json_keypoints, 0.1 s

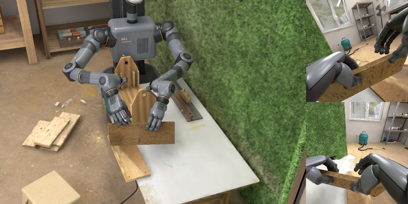R 746 -165 514, 28 51 -81, 93 -34 10, 36, tips 16 20 124, 26 73 125, 6 73 125, -15 73 121. L 784 -71 473, 14 -42 -90, -93 27 -27, 10, tips 16 -32 123, 25 -59 125, 6 -58 124, -14 -57 120. Base. Camera 2218 -426 1711, -78 20 -59, 24 97 1
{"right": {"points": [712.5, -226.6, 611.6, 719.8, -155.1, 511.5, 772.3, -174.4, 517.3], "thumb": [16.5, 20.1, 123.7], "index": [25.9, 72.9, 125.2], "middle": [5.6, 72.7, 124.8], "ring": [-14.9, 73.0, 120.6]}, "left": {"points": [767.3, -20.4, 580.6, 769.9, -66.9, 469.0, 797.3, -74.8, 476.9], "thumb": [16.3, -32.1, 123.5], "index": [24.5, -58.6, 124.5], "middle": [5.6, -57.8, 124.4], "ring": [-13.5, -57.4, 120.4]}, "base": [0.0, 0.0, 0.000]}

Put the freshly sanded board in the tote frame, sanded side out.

{"right": {"points": [713.3, -248.1, 605.8, 715.9, -166.7, 513.3, 767.1, -189.5, 511.7], "thumb": [16.6, 20.0, 123.7], "index": [25.8, 73.0, 125.1], "middle": [5.6, 72.8, 124.8], "ring": [-15.0, 73.0, 120.6]}, "left": {"points": [769.0, -10.9, 587.1, 775.1, -58.6, 476.8, 793.7, -64.0, 481.9], "thumb": [21.6, -68.1, 106.5], "index": [22.5, -38.6, 115.6], "middle": [5.6, -44.9, 117.6], "ring": [-13.5, -54.3, 119.4]}}
